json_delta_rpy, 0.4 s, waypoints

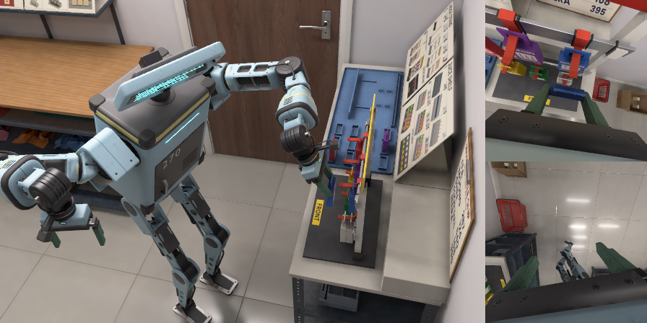R 220 -508 434, 0 -1 -100, -82 -57 1, 110. L 619 116 278, 47 17 -87, 34 -94 0, 58. Base. Camera 1097 -832 1448, -47 54 -70, 81 58 -10

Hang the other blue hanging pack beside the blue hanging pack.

{"right": {"position": {"x": -0.3, "y": 0.0, "z": 0.3}}, "left": {"position": {"x": 12.0, "y": 1.8, "z": -2.0}, "rotation": {"roll": 0.0, "pitch": -0.3, "yaw": -0.1}, "grip": 0.50}, "base": {"forward": 0.1, "left": 0.0, "turn_left": 0.0}}
